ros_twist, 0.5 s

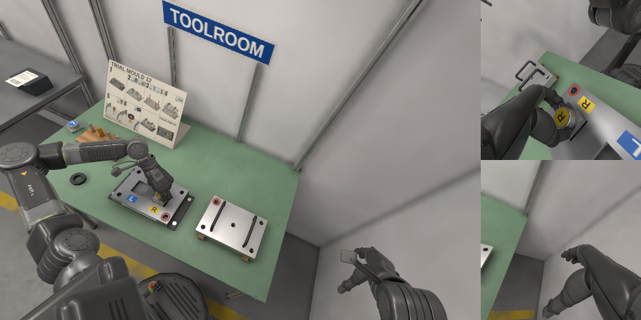R 473 -302 379, 0 0 -100, 100 0 0, 96, tips 15 -12 123, 21 106 124, 4 106 125, -13 107 122, -28 104 102. L 314 319 94, 0 0 -100, -6 100 0, 37, tips 15 -20 124, 24 -71 126, 6 -72 125, -10 -42 56, -22 -42 51. Base. Camera 140 -68 927, 53 28 -80, 66 -73 19

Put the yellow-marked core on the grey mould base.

right_twist: {linear: {x: 0.000, y: 0.000, z: 0.000}, angular: {x: 0.00, y: 0.00, z: 0.00}}
right_gripper: {position: 0.096}
right_thumb: {thumb_x: 0.000, thumb_y: 0.000, thumb_z: 0.000}
right_index: {index_x: 0.000, index_y: 0.000, index_z: 0.000}
right_middle: {middle_x: 0.000, middle_y: 0.000, middle_z: 0.000}
right_ring: {ring_x: 0.000, ring_y: 0.000, ring_z: 0.000}
right_little: {little_x: 0.000, little_y: 0.000, little_z: 0.000}
left_twist: {linear: {x: 0.002, y: -0.003, z: -0.003}, angular: {x: 0.00, y: 0.00, z: 0.00}}
left_gripper: {position: 0.022}
left_thumb: {thumb_x: 0.000, thumb_y: 0.000, thumb_z: 0.000}
left_index: {index_x: 0.000, index_y: 0.000, index_z: 0.000}
left_middle: {middle_x: 0.000, middle_y: 0.000, middle_z: 0.000}
left_ring: {ring_x: 0.000, ring_y: -0.003, ring_z: -0.001}
left_little: {little_x: 0.000, little_y: 0.000, little_z: 0.000}
cmd_vel: {linear: {x: 0.000, y: 0.000}, angular: {z: 0.000}}
